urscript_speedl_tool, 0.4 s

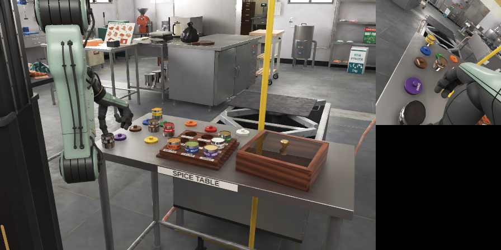R -287 475 1208, 1 100 0, 70 -1 72, 68, tips 19 12 149, 31 99 150, 8 99 150, -14 48 80. Base. Camera 558, 0 36 93, 100 0 0

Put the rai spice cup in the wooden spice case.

speedl(in_tool([0.064, -0.042, 0.007, 0.01, 0.00, -0.09]), a=5)
rq_move(105)
set_thumb([0.000, 0.000, 0.000])
set_index([0.000, 0.000, 0.000])
set_middle([0.000, 0.000, 0.000])
set_ring([0.000, 0.000, 0.000])
set_base([0.000, 0.000, 0.000])
